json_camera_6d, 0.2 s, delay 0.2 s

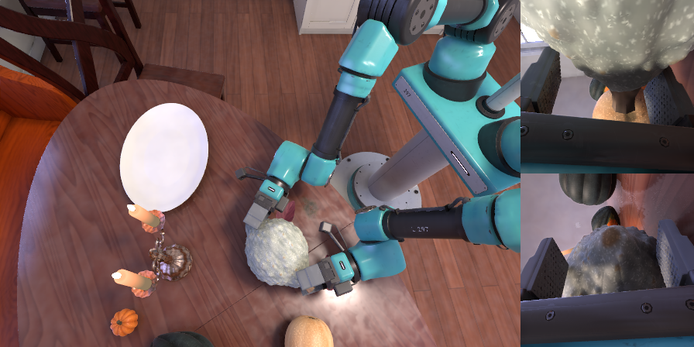R -15 122 675, -51 84 -19, 5 25 97, 86. L 99 247 616, -94 33 -3, 15 50 85, 81. Camera 744, 5 -40 -91
{"right": {"position": [-0.015, 0.122, 0.675], "rotation": [-0.859, -0.484, 0.168, 0.047, 0.252, 0.967], "gripper": 0.086}, "left": {"position": [0.099, 0.247, 0.616], "rotation": [-0.293, -0.798, 0.526, 0.152, 0.504, 0.850], "gripper": 0.081}}

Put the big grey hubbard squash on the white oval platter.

{"right": {"position": [-0.010, 0.131, 0.673], "rotation": [-0.861, -0.483, 0.162, 0.048, 0.240, 0.970], "gripper": 0.075}, "left": {"position": [0.093, 0.239, 0.619], "rotation": [-0.289, -0.798, 0.529, 0.152, 0.507, 0.849], "gripper": 0.070}}
